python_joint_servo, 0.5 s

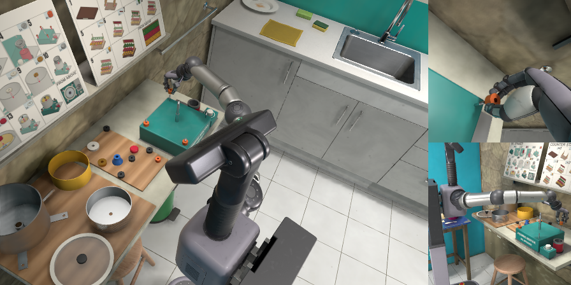R joints 115 55 52 45 -59 -51 -15, 615 -472 148, 1 0 -100, 100 -6 0, 15, tips 13 25 105, 21 50 106, 5 53 105, -8 35 49. Torso joints 754. Base. Camera -66 347 1020, 31 -60 -74, -79 -60 16
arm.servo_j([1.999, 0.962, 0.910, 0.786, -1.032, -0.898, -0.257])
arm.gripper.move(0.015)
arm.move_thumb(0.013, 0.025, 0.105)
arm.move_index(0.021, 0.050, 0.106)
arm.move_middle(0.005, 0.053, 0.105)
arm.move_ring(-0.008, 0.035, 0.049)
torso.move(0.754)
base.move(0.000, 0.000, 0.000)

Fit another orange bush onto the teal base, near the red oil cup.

arm.servo_j([1.969, 0.972, 0.900, 0.813, -1.028, -0.850, -0.249])
arm.gripper.move(0.000)
arm.move_thumb(0.014, 0.033, 0.102)
arm.move_index(0.020, 0.045, 0.104)
arm.move_middle(0.005, 0.050, 0.104)
